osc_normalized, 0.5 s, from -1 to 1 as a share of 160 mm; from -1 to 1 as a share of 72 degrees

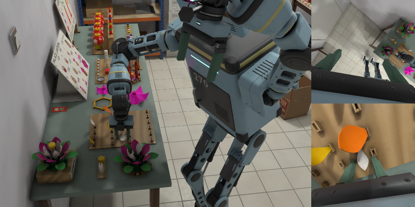R 407 -237 13, 0 1 -100, -83 56 0, 42. L 445 318 688, 21 0 -98, 0 -100 0, 110. Base. Camera 898 867 1084, -42 -69 -59, -85 52 0

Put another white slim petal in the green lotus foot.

[0.000, 0.000, 0.000, 0.000, 0.000, 0.000, 0.42, 0.000, 0.000, 0.000, 0.000, 0.000, 0.000, -1.00, 0.000, 0.000, 0.000]
